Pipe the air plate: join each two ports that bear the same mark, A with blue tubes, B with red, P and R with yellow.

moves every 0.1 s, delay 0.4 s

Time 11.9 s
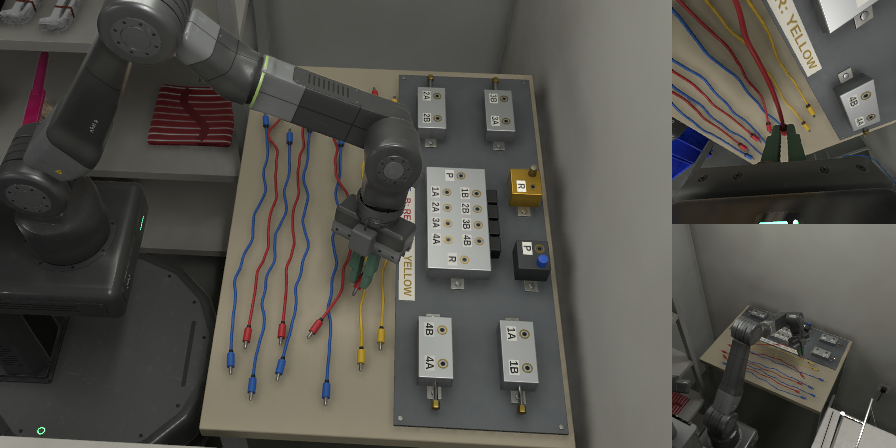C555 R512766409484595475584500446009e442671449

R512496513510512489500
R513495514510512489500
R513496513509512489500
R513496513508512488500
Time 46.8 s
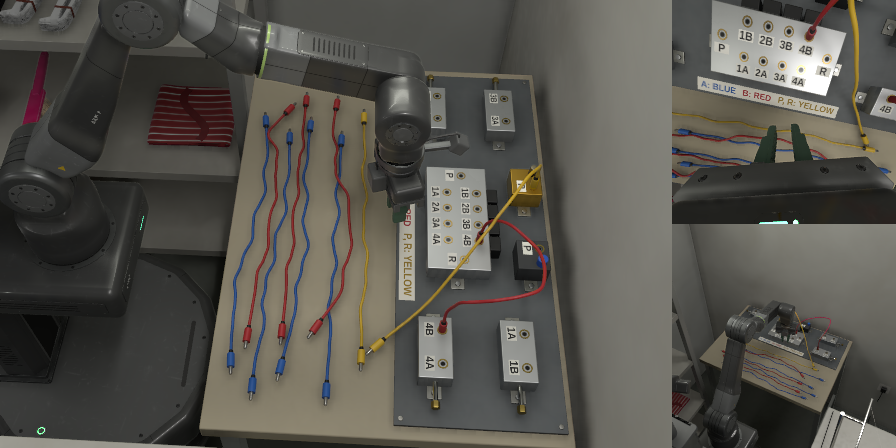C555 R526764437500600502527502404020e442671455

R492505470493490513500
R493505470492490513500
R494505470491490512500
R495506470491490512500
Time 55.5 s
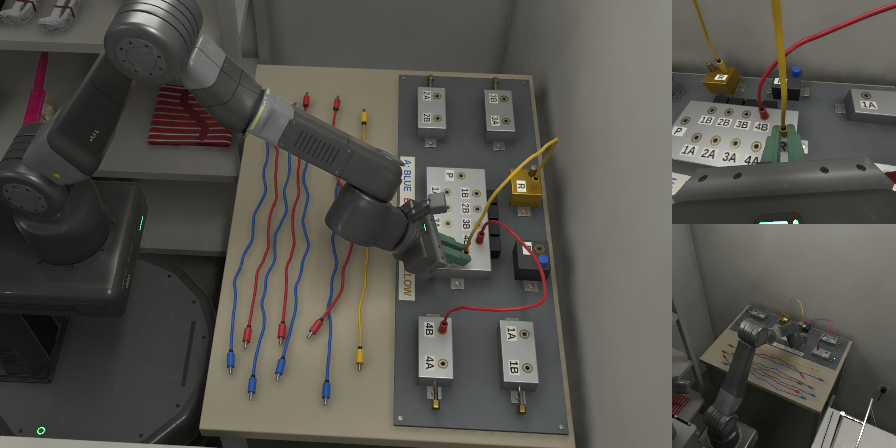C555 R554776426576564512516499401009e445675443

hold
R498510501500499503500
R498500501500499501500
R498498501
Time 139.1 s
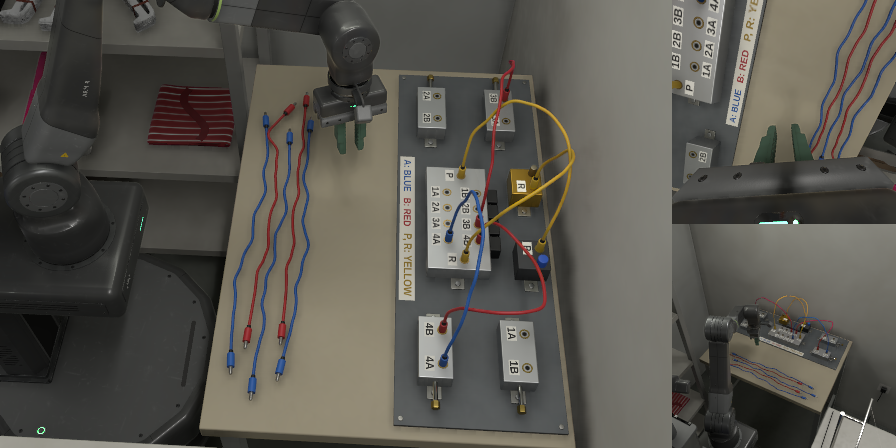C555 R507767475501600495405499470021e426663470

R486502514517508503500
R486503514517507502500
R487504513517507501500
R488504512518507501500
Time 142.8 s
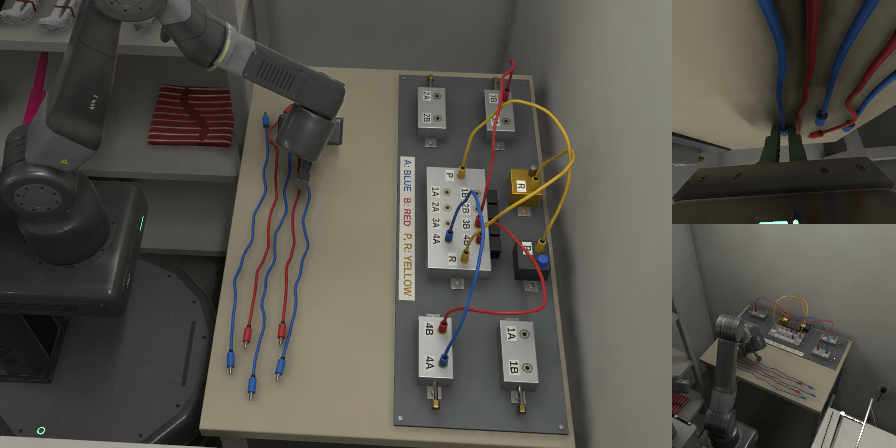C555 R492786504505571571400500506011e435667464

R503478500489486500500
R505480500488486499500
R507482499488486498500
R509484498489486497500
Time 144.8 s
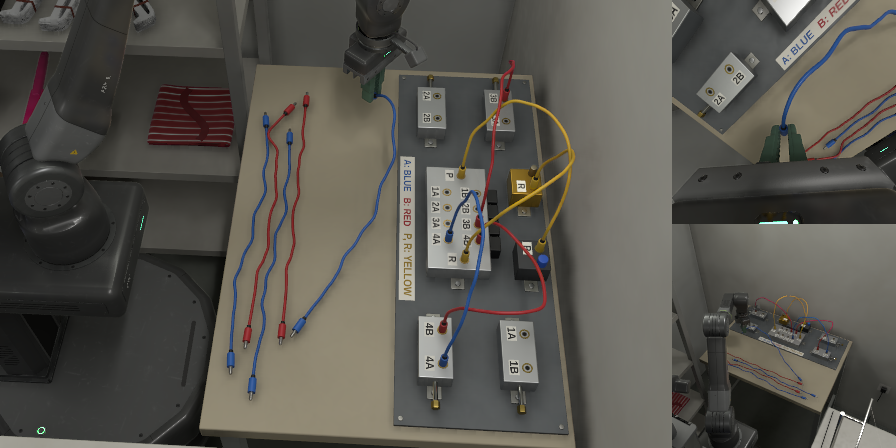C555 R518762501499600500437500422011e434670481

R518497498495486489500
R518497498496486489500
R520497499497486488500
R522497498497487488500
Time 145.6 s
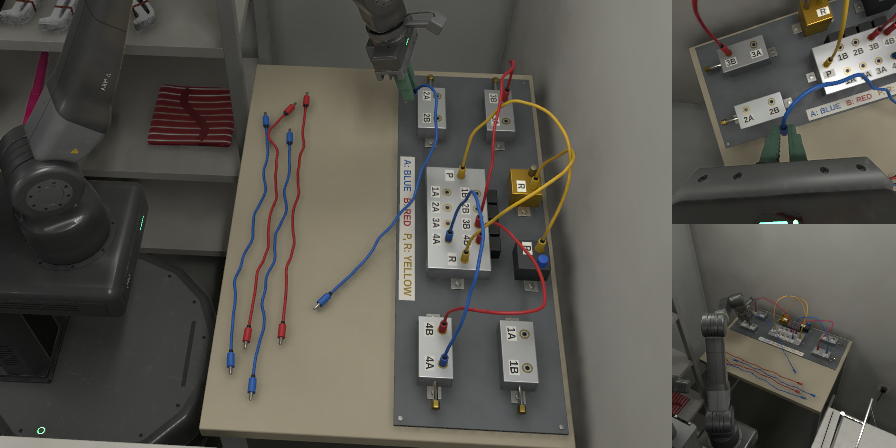C555 R535761500533594492476500403011e434670482

R553501501500493486500
R553503501500493486500
R547511500500494487500
R537518500500496489500
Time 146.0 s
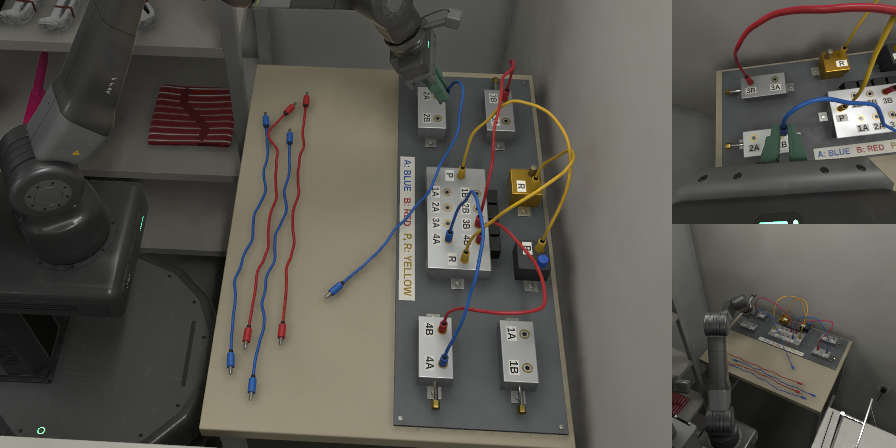C555 R552761500553585496493499400011e438673483

R524519500
R511515500501499498500
R504507500
R500501499500500499500
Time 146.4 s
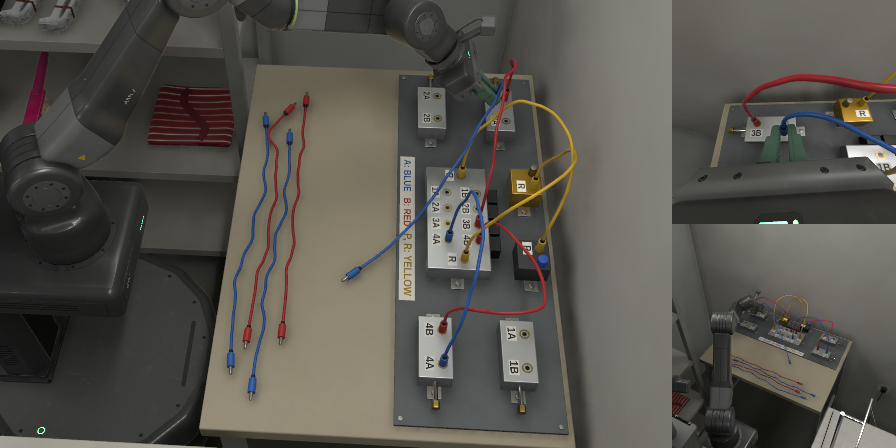C555 R574765501568573501502500400011e450683484

hold
hold
hold
hold
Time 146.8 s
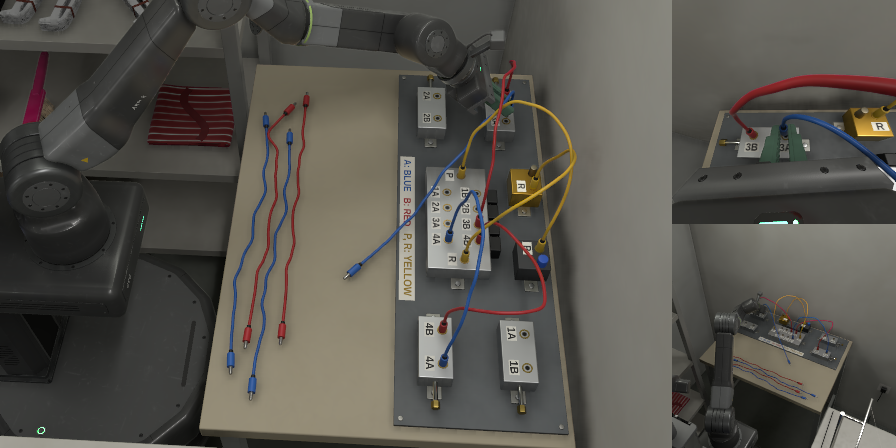C555 R579770501571571503504500400011e456689485

R499499499
R499499498
hold
hold
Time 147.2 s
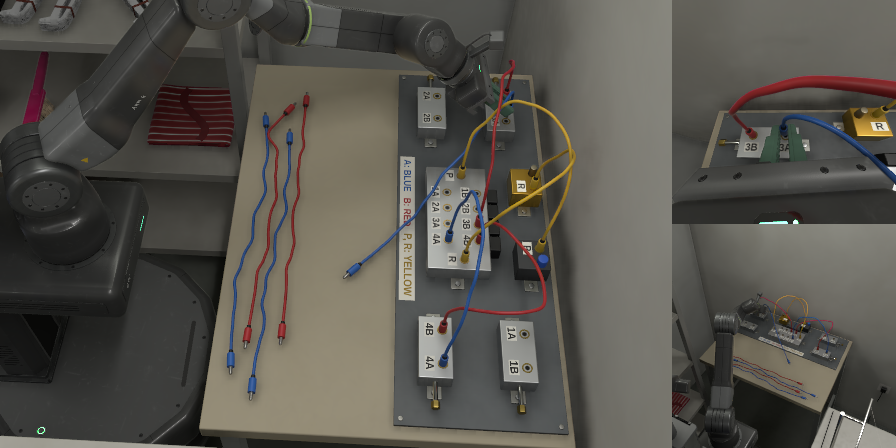C555 R579770501571571503504500400011e456689485

hold
hold
R499502499499500500500
R499505499497500500500
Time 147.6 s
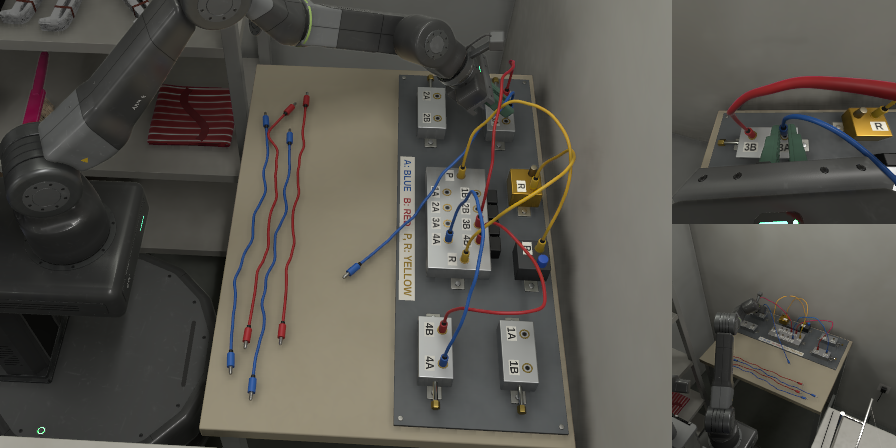C555 R579770501571571503504500400011e456688484

R499506500
R499505500
R499505499
R499505499
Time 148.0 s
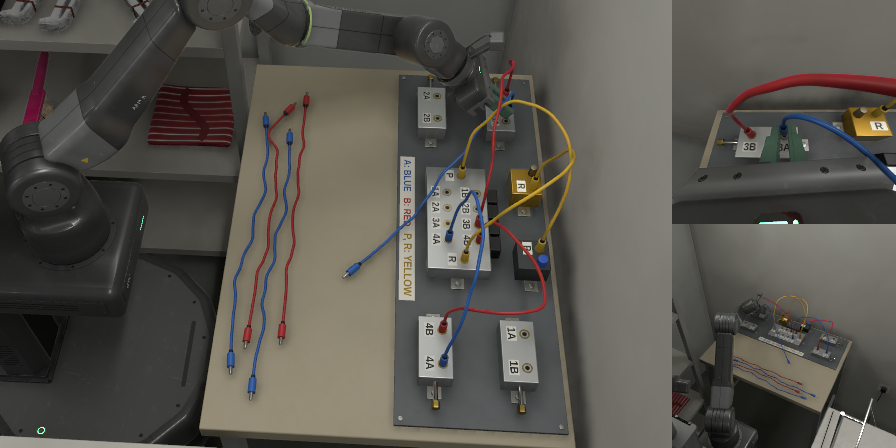C555 R579771501571571502504499400011e456689485

R499505499
hold
hold
R499509499500500502500
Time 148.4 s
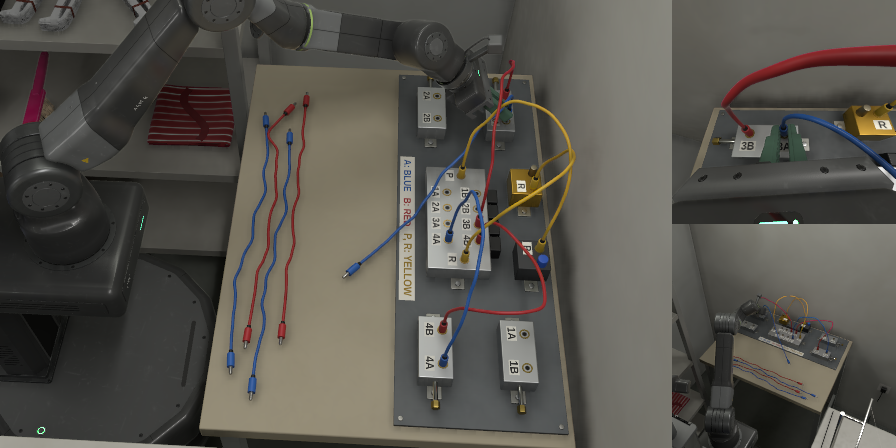C555 R579773501571570501504497400011e457690485

R499515499500500504500
R498517499
R498519499500501504500
R498519499
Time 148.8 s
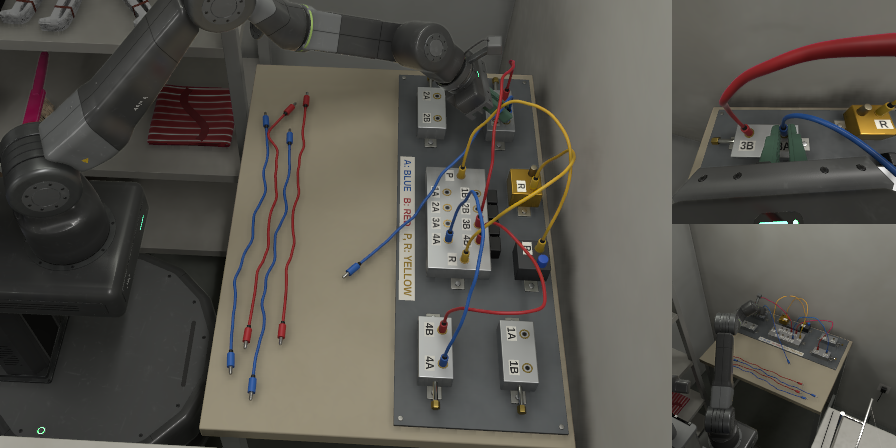C555 R579774501571570501504497400011e458690485

R498522499500500505500
hold
hold
R499510499499500503500
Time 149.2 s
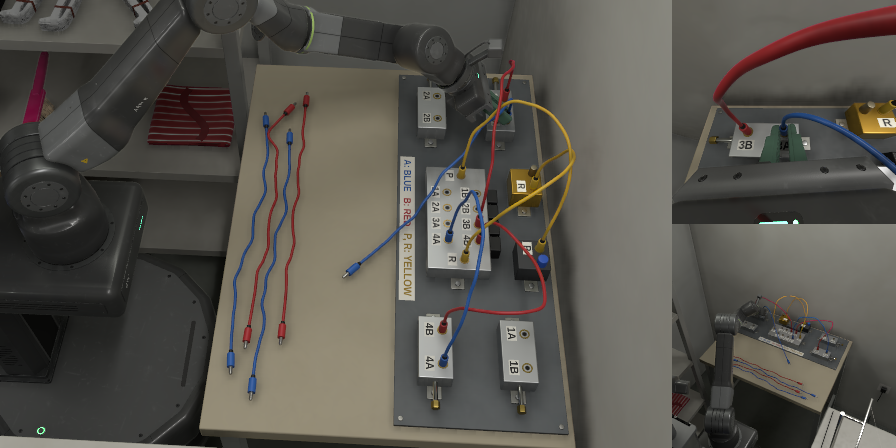C555 R579775501571571501504498400011e459691485

R499500499500500501500
R499498499
hold
hold
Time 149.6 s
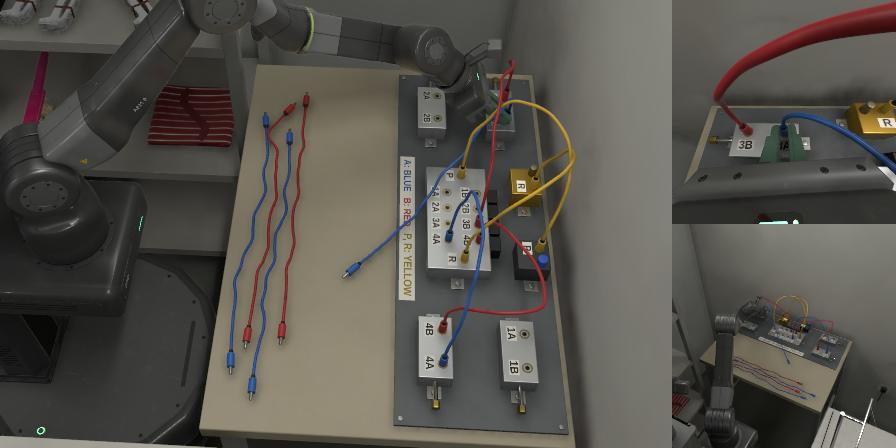C555 R579775501571570501504498400011e459692485

R499499499
R499501499500500499510
hold
hold
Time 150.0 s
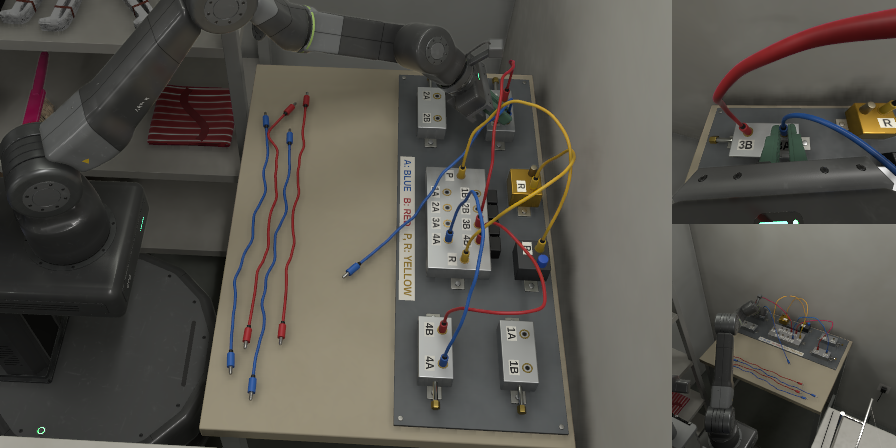C555 R579775501570571501504498400011e458691485

hold
R498498500
R495492500
R489485500500500501500
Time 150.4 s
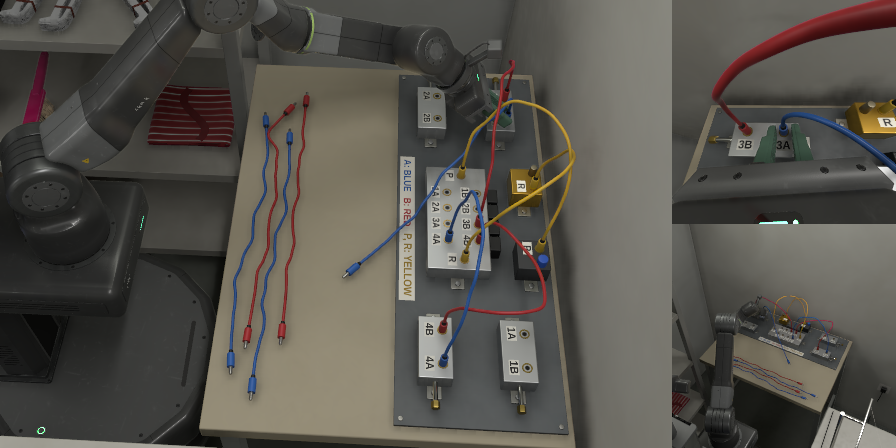C555 R579776501571571501504497400021e458691485

R478476499500499504500
R468471498500499508500
R457476498500499510500
R449486498499498511500
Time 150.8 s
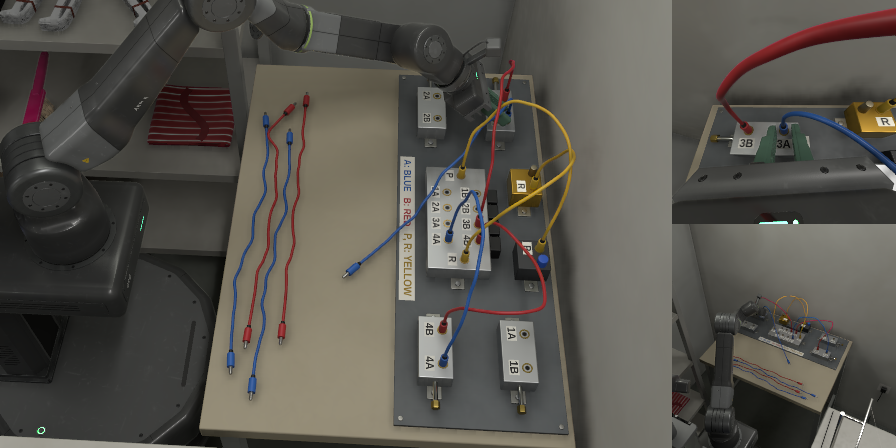C555 R578774501571571501504497400021e457690485

R445491496499497511500
R445494494499497512500
R449496487499496515500
R456498480498494517500
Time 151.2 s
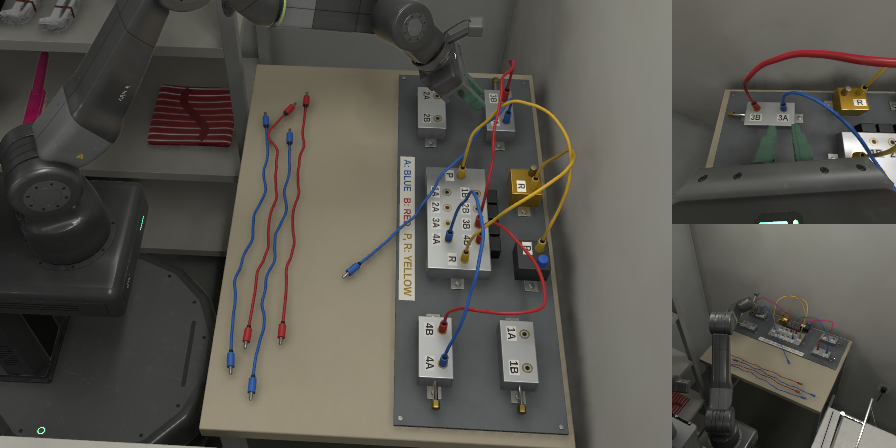C555 R562764500562579502506498400021e447679483

R466501474498492517500
R475503471497492517500
R482504469497492517500
R487504468496491517500
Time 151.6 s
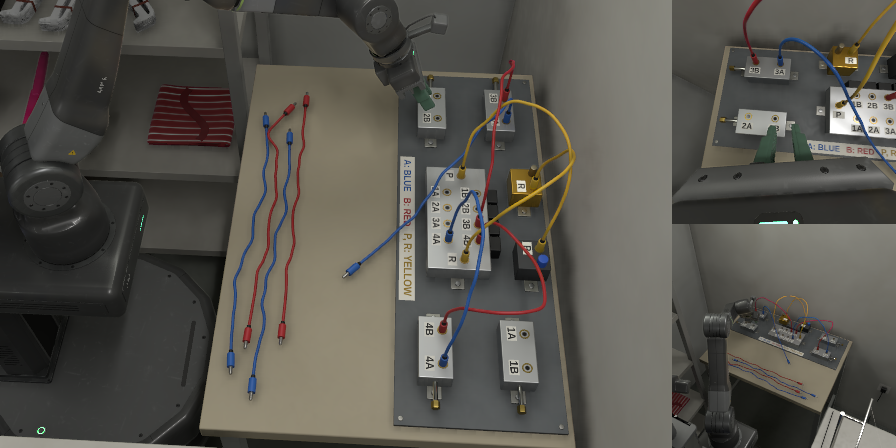C555 R540761496545589504513498401021e433669479

R490504467496491516500
R491505468495491516500
R490505468494491515500
R491504469494492515500
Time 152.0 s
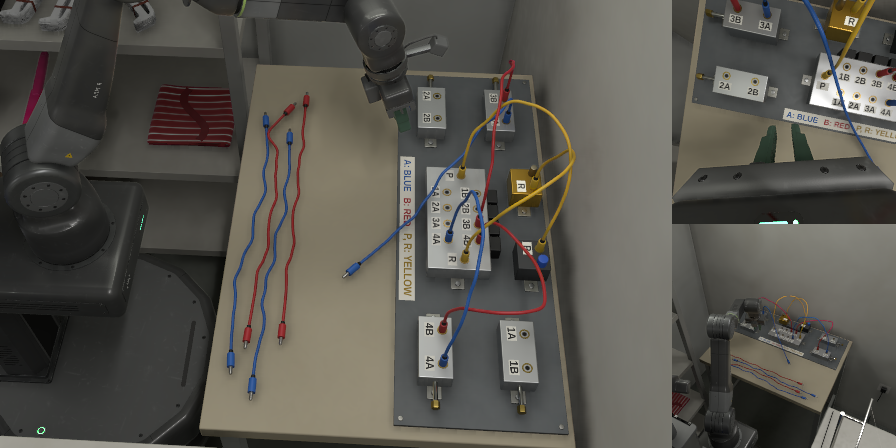C555 R530763484521598504526498403021e432667473

R491504469493492515500
R491505469493491515500
R490505468493491514500
R490505469492491514500
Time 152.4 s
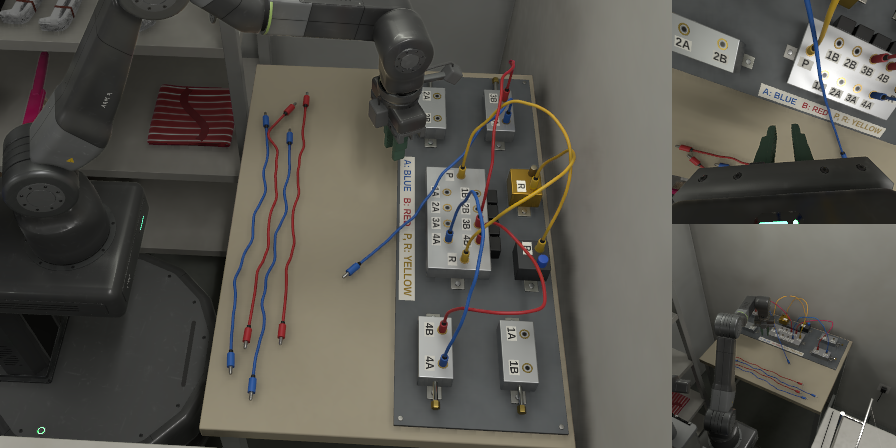C555 R526765470497600497540499408021e440671470

R491504469491491513500
R491505469491491513500
R490505469491491513500
R491507469490491513500
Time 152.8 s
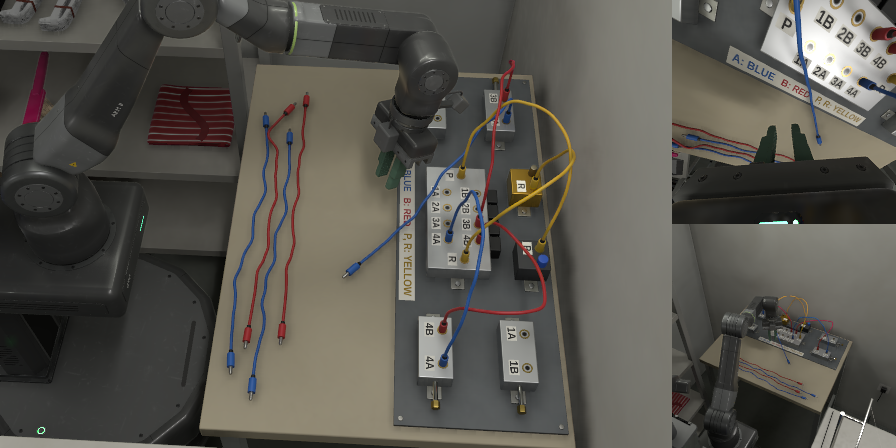C555 R522767456476596485552499414021e449677468

R491511470490491512500
R491516473490492510500
R494516483494495506500
R497515493
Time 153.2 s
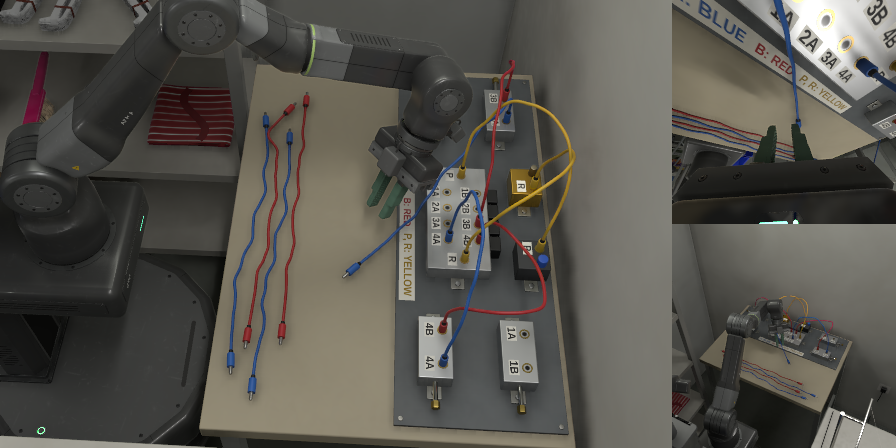C555 R518770442461586468563500423021e455683466

R499509499499500500500
hold
hold
hold
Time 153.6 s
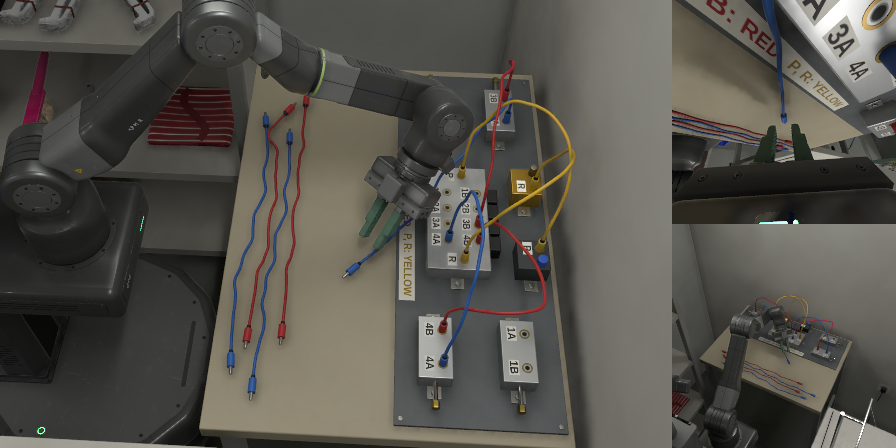C555 R516777432454577455570500429021e461689465

hold
R491504492
R484509485
R484512485
R488514489
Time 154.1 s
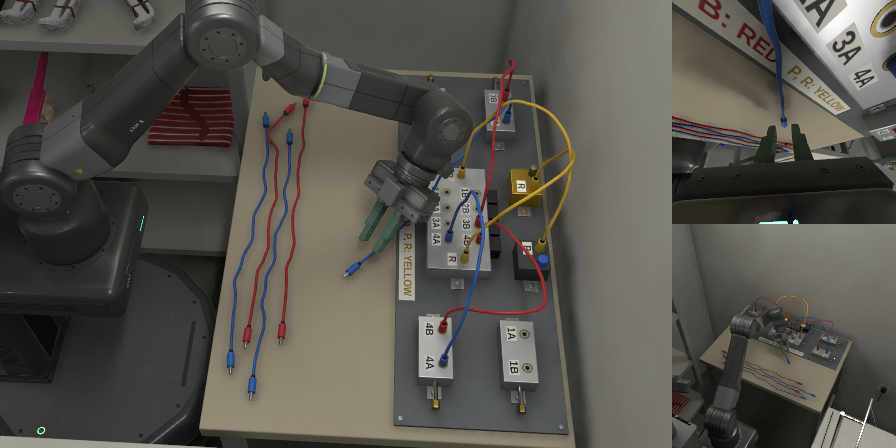C555 R516778432454576454570500429021e462690465

R492512494
R496509497
R498505499
hold
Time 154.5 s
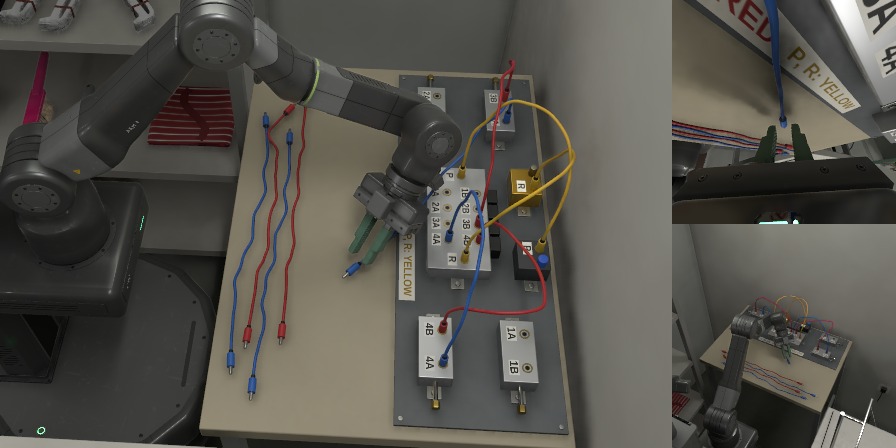C555 R511782428454577455570500429021e461688463

hold
R499500500500500500480
hold
hold
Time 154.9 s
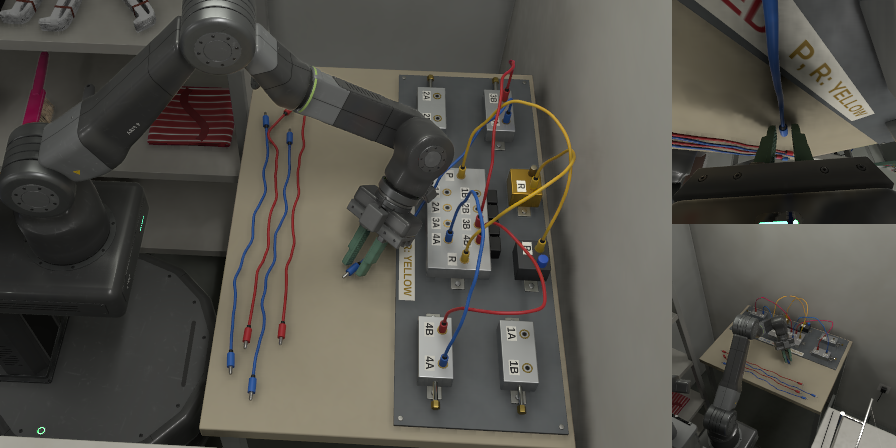C555 R509786426454576454570500429021e461689462

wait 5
R499493499501500499500
R499485499502501498500
R499479500506503494500
R500477500509505489500
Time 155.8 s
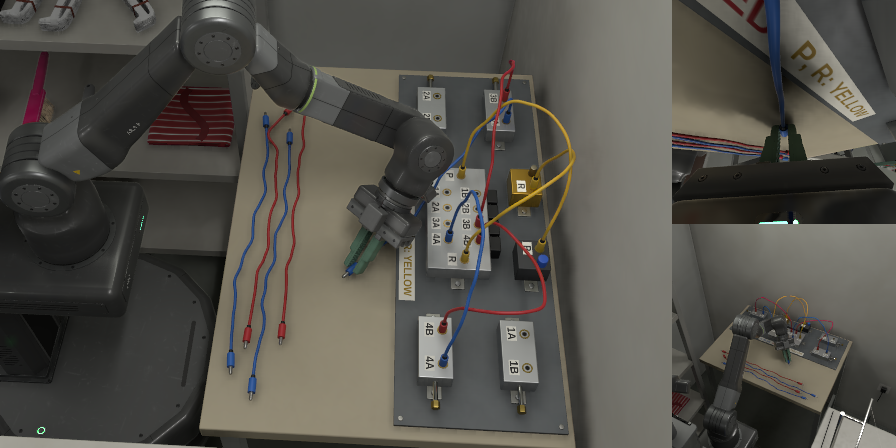C555 R509786426454576455570500429011e461689462

R501478501511506487500
R503481502511506487500
R505482503511506487500
R506483505511506487500
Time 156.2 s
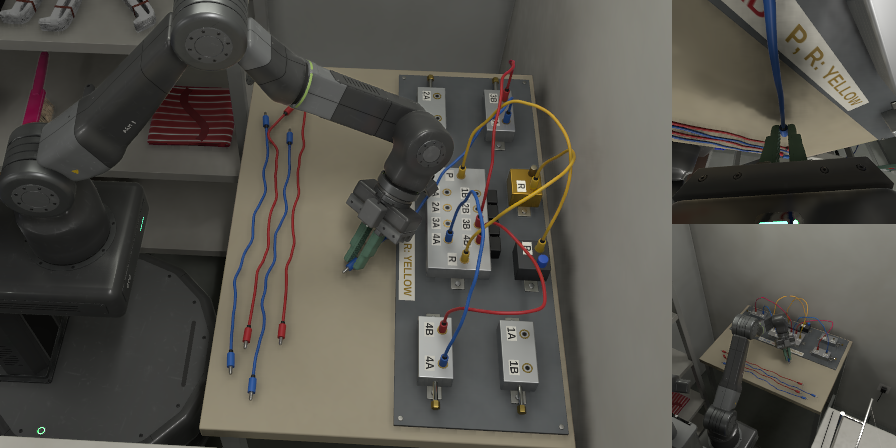C555 R509781426457580459569500427011e457685461

R508484505510506486500
R510486506510506486500
R511488507509506486500
R512490508509506485500
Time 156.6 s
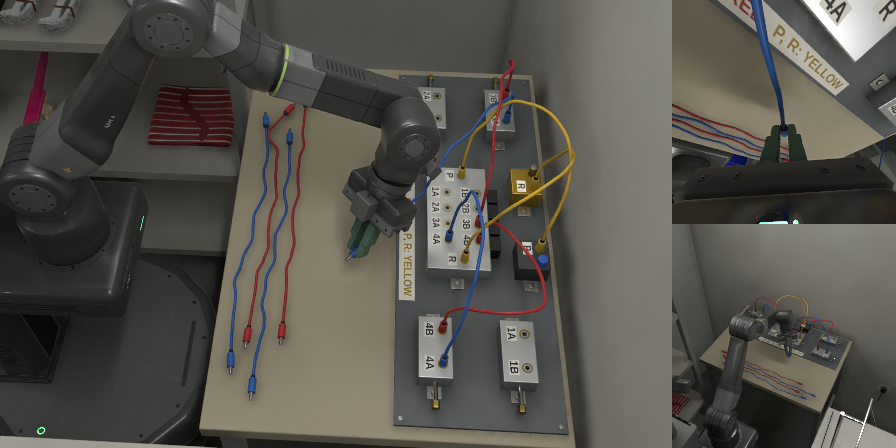C555 R510772427471593477562500421011e447675456

R513491509509506485500
R513492508509506485500
R514493509508506485500
R514495509508506485500
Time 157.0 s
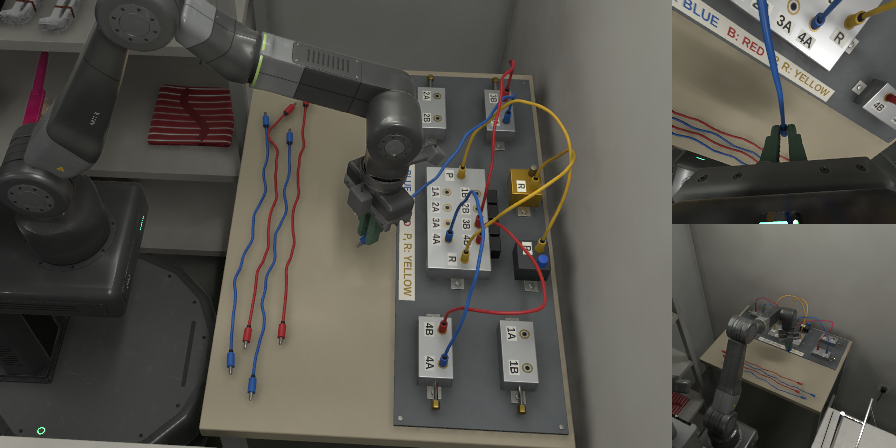C555 R515766429490599493554500416011e439670454

R515495509507506484500
R515495509507506484500
R515495509507506484500
R516497508506506484500
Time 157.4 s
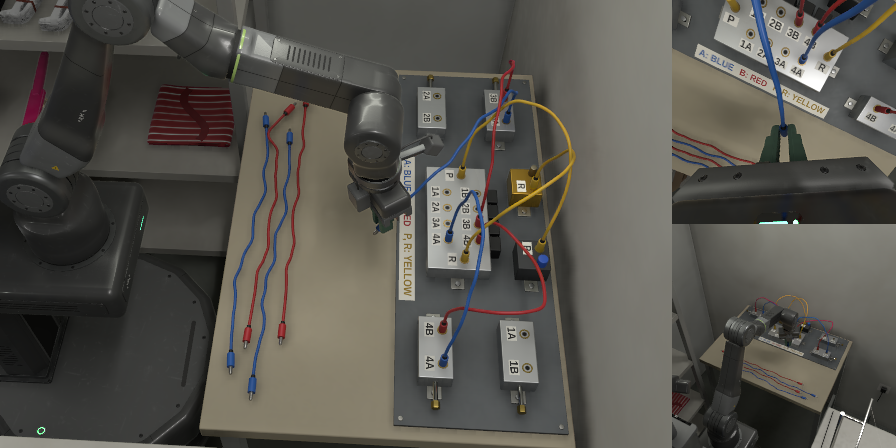C555 R521763433513599507546500411011e433666452

R517497508506505484500
R519498509506505483500
R522500508505505483500
R524504507505505484500
